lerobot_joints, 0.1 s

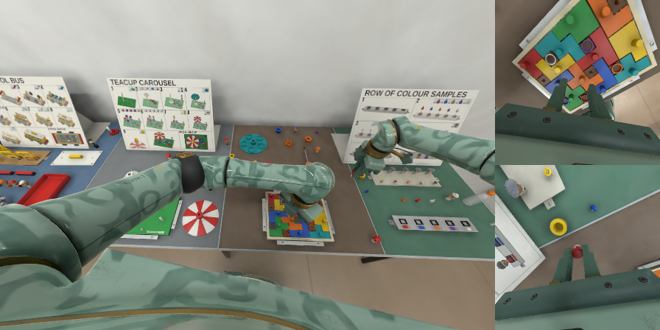R joints 86 38 -109 62 -107 76 -83, 565 -333 53, 0 0 -100, -100 7 0, 18. L joints 63 -4 -87 87 94 -115 -95, 349 -93 58, 0 2 -100, -67 -74 -1, 36. Torso joints 357. Base. Camera 132 13 584, 59 11 -80, 19 -98 0
{"right_j1.pos": 86.3, "right_j2.pos": 38.3, "right_j3.pos": -108.7, "right_j4.pos": 62.4, "right_j5.pos": -106.7, "right_j6.pos": 76.1, "right_j7.pos": -82.9, "right_grip.pos": 17, "left_j1.pos": 62.6, "left_j2.pos": -3.8, "left_j3.pos": -86.7, "left_j4.pos": 86.6, "left_j5.pos": 94.4, "left_j6.pos": -115.0, "left_j7.pos": -95.3, "left_grip.pos": 33, "t1.pos": 356.6, "forward.pos": 0.0, "left.pos": 0.0, "turn_left.pos": 0.0}

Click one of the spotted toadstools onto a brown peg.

{"right_j1.pos": 91.1, "right_j2.pos": 42.4, "right_j3.pos": -109.8, "right_j4.pos": 75.6, "right_j5.pos": -110.1, "right_j6.pos": 78.7, "right_j7.pos": -74.3, "right_grip.pos": 0, "left_j1.pos": 65.6, "left_j2.pos": 4.6, "left_j3.pos": -85.8, "left_j4.pos": 94.4, "left_j5.pos": 98.4, "left_j6.pos": -116.1, "left_j7.pos": -83.2, "left_grip.pos": 37, "t1.pos": 356.6, "forward.pos": 0.0, "left.pos": 0.0, "turn_left.pos": 0.0}
